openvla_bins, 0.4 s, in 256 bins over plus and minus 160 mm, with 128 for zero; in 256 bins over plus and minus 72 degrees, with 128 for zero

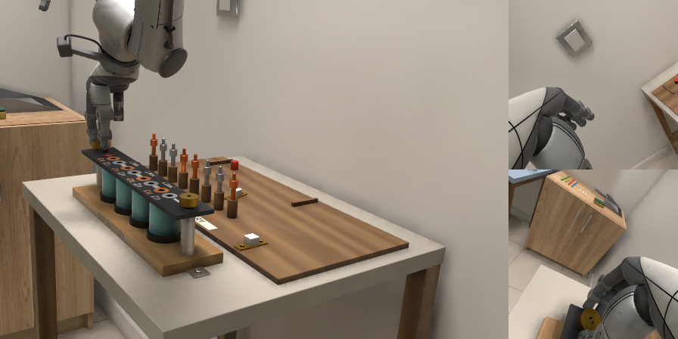R -257 -50 971, -8 96 27, -40 -28 87, 23, tips 15 31 134, 26 69 135, 7 70 135, -11 47 60. L -367 -334 1184, -7 96 28, -81 11 -58, 104, tips 9 10 133, 25 -112 135, 6 -113 135, -11 -113 131. Base. Camera 343, 7 -96 -28

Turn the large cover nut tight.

128 128 128 126 151 135 20 128 128 128 128 128 128 128 128 128 128 128 128 128 128 128 128 128 128 255 128 128 128 128 128 128 128 128 128 128 128 128 128 128 128
